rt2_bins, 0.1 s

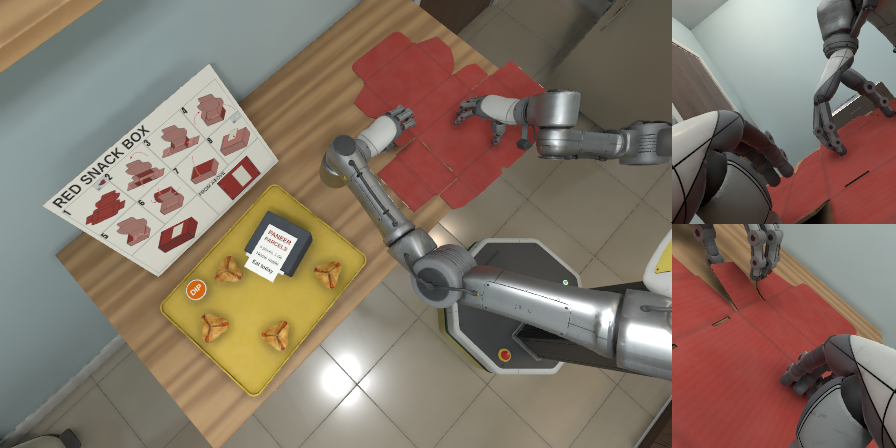R 545 -57 16, 1 0 -100, 100 9 1, 94, tips 9 -5 134, 25 106 136, 6 105 134, -11 106 131. L 679 102 39, -3 -67 -74, 3 74 -67, 48, tips 13 -18 134, 25 -83 136, 6 -83 135, -11 -84 131. Base. Camera 460 568 939, 18 -18 -97, -71 -71 0

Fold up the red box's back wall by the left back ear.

0 128 128 128 128 128 128 26 128 128 128 128 128 128 128 128 129 128 128 128 129 127 129 132 129 126 146 128 126 128 128 129 128 128 128 128 128 130 128 128 128 128
